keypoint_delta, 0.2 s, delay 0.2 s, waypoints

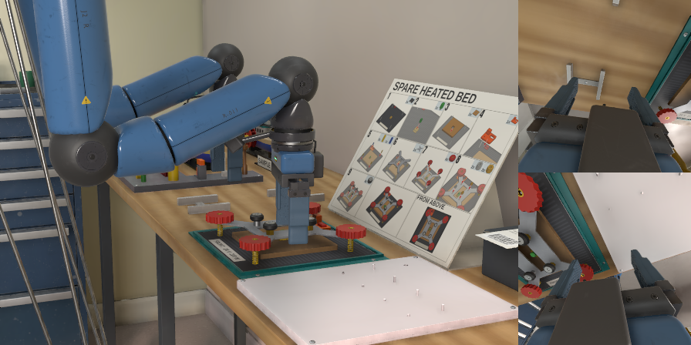R 49 330 1182, 0 100 2, 15 2 -99, 94. L -69 329 1608, 0 100 1, 37 1 -93, 94. Base. Camera 405, 0 20 98, 100 0 0

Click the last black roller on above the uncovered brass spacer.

R513498426477502489527498503 L500500500
